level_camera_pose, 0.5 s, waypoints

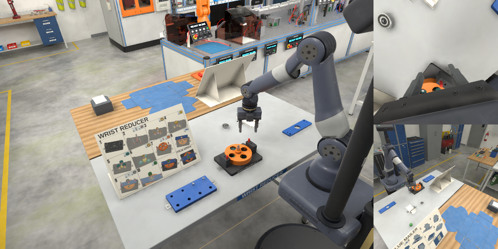R 251 735 1007, 1 100 0, 99 -1 -10, 65. Base. Camera 834, -4 56 83, 100 8 0
R563684502501600500599499490065 B500500500

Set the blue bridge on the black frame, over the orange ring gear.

R606692520501600500581499441068
